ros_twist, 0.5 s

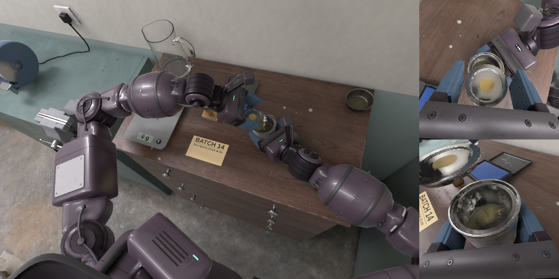R 694 -69 985, 55 80 -26, 82 -57 -1, 71. L 688 -41 1080, 19 -74 -64, -97 -24 -1, 69. Camera 334 -170 1713, 34 31 -89, 36 -92 -18

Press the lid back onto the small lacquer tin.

right_twist: {linear: {x: 0.000, y: -0.001, z: 0.000}, angular: {x: 0.00, y: 0.00, z: 0.00}}
right_gripper: {position: 0.061}
left_twist: {linear: {x: 0.013, y: -0.045, z: -0.057}, angular: {x: 0.00, y: 0.00, z: 0.00}}
left_gripper: {position: 0.059}
